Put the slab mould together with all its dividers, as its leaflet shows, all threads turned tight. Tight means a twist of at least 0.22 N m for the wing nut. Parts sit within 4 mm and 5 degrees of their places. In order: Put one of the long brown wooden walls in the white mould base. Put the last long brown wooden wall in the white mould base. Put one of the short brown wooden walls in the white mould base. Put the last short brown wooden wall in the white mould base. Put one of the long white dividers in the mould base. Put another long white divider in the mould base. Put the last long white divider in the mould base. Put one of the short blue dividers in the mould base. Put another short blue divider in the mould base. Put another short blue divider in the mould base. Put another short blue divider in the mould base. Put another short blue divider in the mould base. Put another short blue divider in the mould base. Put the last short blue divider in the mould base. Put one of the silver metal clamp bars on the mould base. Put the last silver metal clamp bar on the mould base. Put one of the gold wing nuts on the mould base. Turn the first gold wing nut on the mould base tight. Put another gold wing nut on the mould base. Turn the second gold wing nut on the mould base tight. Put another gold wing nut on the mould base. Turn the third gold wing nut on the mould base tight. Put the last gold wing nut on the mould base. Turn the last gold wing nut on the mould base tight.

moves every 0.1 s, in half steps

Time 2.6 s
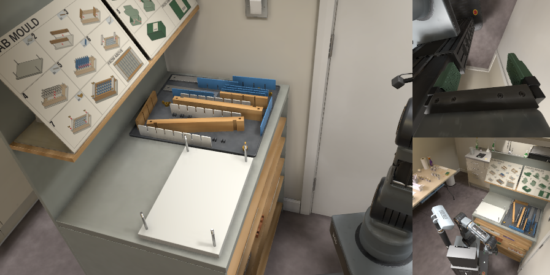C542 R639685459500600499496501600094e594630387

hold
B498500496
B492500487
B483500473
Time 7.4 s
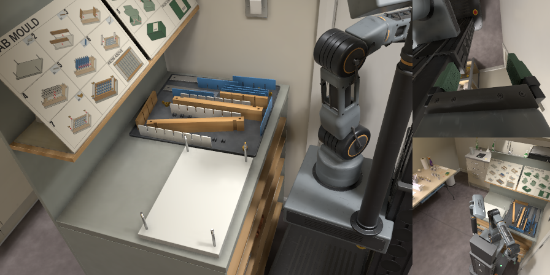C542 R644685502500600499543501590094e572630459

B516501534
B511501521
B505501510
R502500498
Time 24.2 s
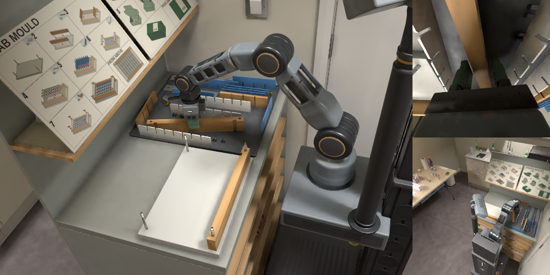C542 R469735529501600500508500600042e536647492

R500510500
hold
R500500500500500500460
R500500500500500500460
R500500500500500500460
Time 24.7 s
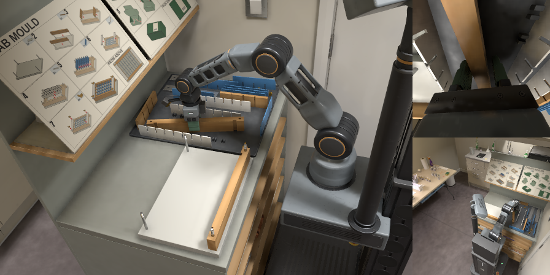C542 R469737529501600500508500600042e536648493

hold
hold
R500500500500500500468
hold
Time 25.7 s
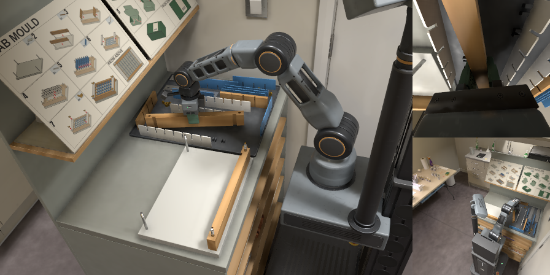C542 R469728528501600500508500600024e538646491

R495400479500490500500
R486416452500474500500
R476440422500458500500
R471464403500450500500
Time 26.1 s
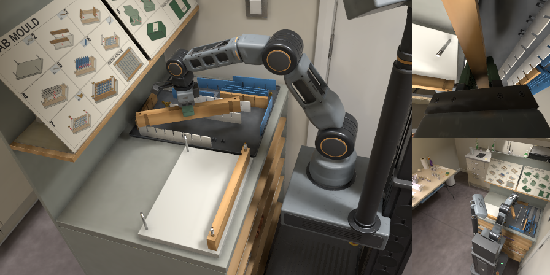C542 R465711515501600500483500599024e542641485

R472476397500448500500
R474482397500448500500
R472484395500446500500
R470484395500446500500
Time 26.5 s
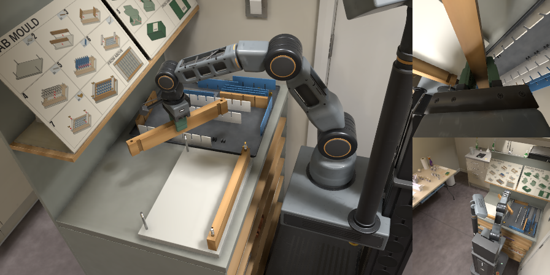C542 R460708495501600501449500586024e541640477

R470484397500446500500
R470484397498446500500
R470486395498446500500
R470492395500446500500
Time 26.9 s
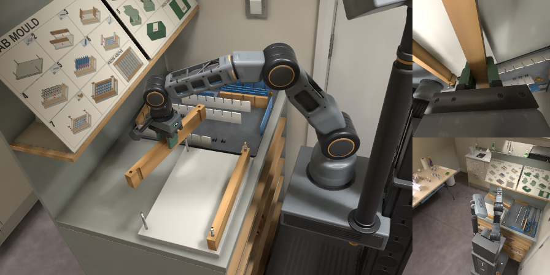C542 R452705469501600501415500553024e537642469

R473502403500450500500
R483524435498466500500
R490542468498484502500
R497530492
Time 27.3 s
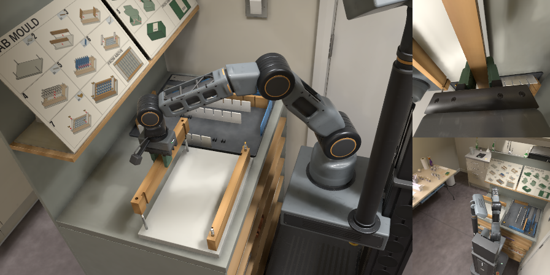C542 R449711456501600501406501533024e532646464

R500510500500500500500
hold
hold
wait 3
R500498498
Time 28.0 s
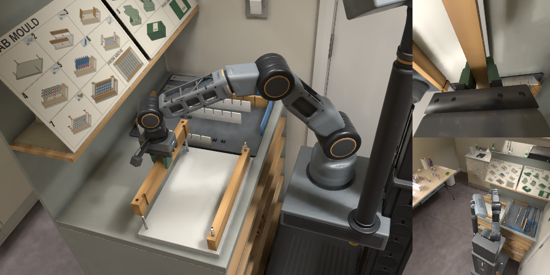C542 R449711456501600501406501534024e532646464

R501502496
R500510498
R500514500
R502508500
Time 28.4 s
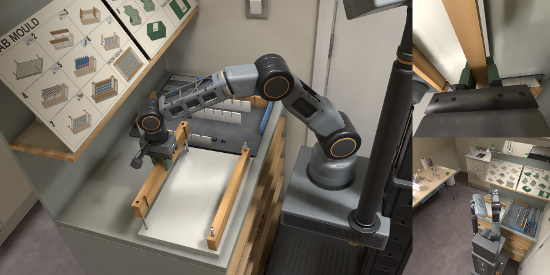C542 R449714456501600501406500534024e532646463

R502502500
hold
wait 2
R500506500
R500514500
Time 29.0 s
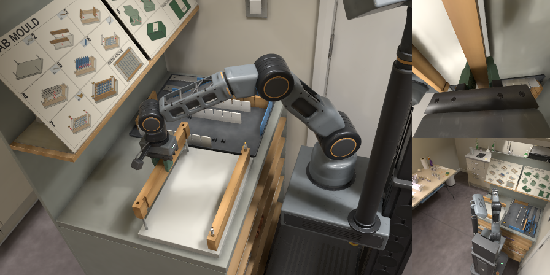C542 R449715456501600501406500534024e531646463

R500518500
R500516500
R500510500
hold
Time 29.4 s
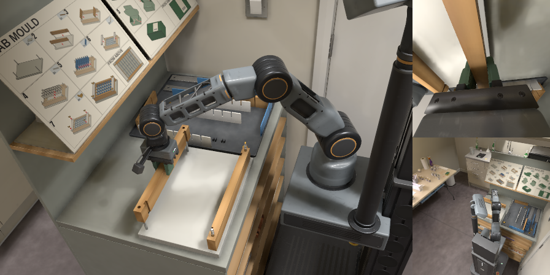C542 R449718456501600502406500534024e531647463

hold
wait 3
R498500502
R500500502
R502498502
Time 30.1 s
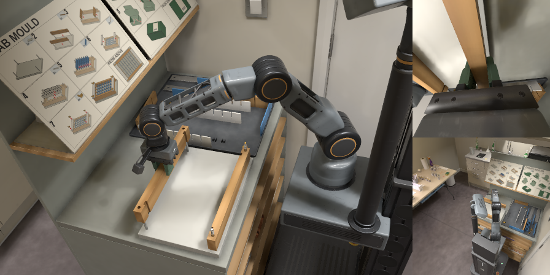C542 R449719456501600501406501534024e530647463

hold
R502496500
R502498498
hold
hold
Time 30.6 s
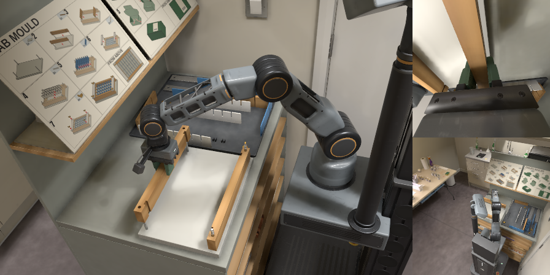C542 R449718456501600501406500534024e531647463

R500498498
R498498498
hold
R500498500
hold
R502498502
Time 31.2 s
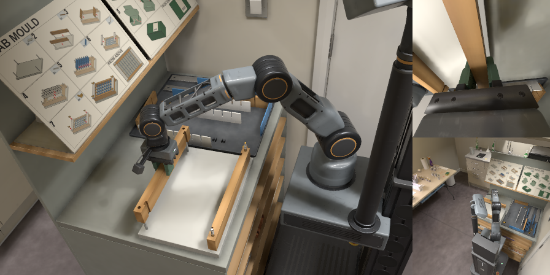C542 R449718456501600501406501534024e531647463

hold
hold
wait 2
R500506500
R500516500
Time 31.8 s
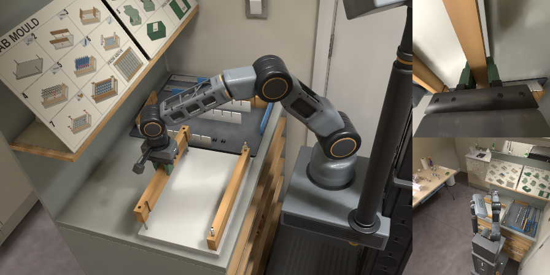C542 R449719456501600501406500534024e531647463

R500528500
R500540500
R500546500
R500544500
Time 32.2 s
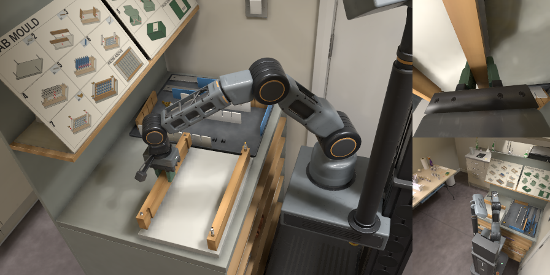C542 R449728456501600501406501534024e528649463

R500530500
R502518500
hold
hold
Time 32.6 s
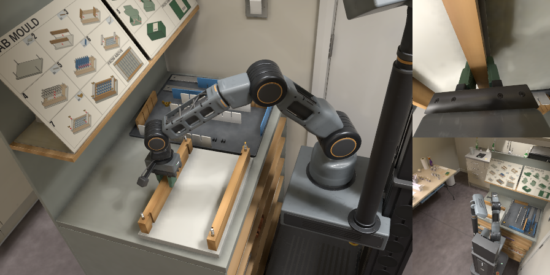C542 R449732456500600500406500534024e527650463

R500502500
hold
hold
R500498500500500500500
hold
hold
hold
R500500500500500500510
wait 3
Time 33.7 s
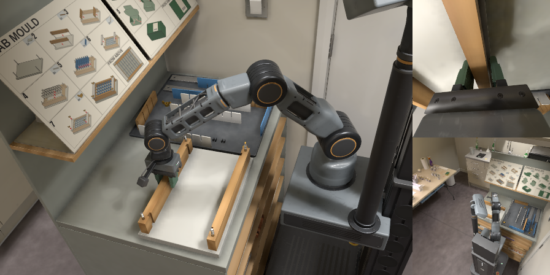C542 R449732456501600500406500534034e527650463

hold
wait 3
R500472500502500500500
R500442502
R498426512502500502500
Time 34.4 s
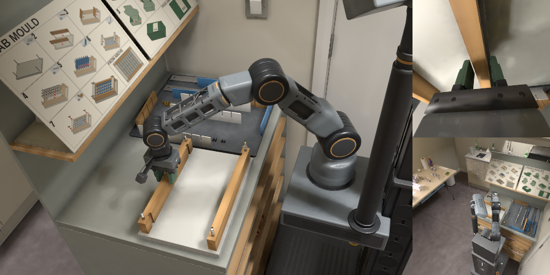C542 R449726456500600501406500534034e529648463

R496434528501500504506
R490466561504498513500
R484500591507496519500
R480516604509496521500
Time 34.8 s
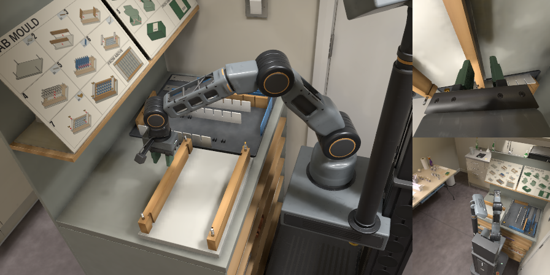C542 R446718469491600504406490532034e533645468

R480518604509498521500
R480514604507498521500
R475512606507498521500
R472510605507498519500
